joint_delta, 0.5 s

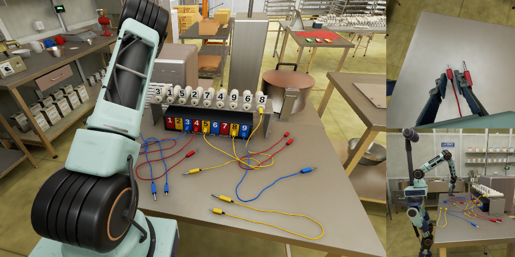R joints 6 53 39 108 -20 29 -78, 411 282 874, -15 31 -94, 90 44 0, 25. Torso joints 426. Base. Camera -110 -181 1465, 79 13 -60, 14 -99 -3

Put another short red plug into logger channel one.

R499501499501499498501475 B500500500
